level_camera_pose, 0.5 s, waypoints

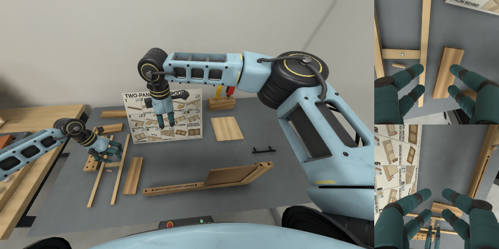R -81 375 315, 0 100 0, 27 0 -96, 15, tips 19 -15 131, 19 16 131, -19 16 131, -19 -15 131. L -343 556 255, 29 96 -4, 94 -27 21, 37, tips 19 27 130, 19 -27 131, -19 -27 131, -19 26 131. Base. Camera 668, 0 78 63, 100 0 0
R480594329500600500527500404015t500500500i500500500m500500500r500500500 L414639314529596496594473521037t500500500i500500500m500500500r500500500 B500500500

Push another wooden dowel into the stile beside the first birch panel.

L400653310501599516600500492038t500501500i500499500m500499500r500501500
